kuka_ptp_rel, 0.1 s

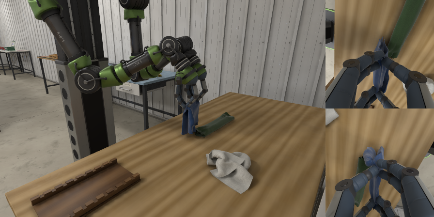R joints -43 17 100 -14 -79 -160, 493 115 1010, 0 1 -100, -93 -36 0, 0, tips 0 -9 145, 12 3 146, -12 3 146. L joints -3 -4 126 -10 -83 -167, 475 209 1012, 0 0 -100, 98 21 0, 0, tips 0 12 144, 12 -1 146, -12 -6 146. Torso joints 718. Base. Camera 974 -528 1279, -65 68 -34, 73 69 -1

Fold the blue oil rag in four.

R: PTP_REL {A1 0.32, A2 -0.34, A3 0.57, A4 0.32, A5 -0.04, A6 -0.24}
L: PTP_REL {A1 -0.70, A2 0.08, A3 0.04, A4 -0.59, A5 -0.22, A6 0.46}
SET_base({forward 0.0, left 22.4, turn_left 0.02})
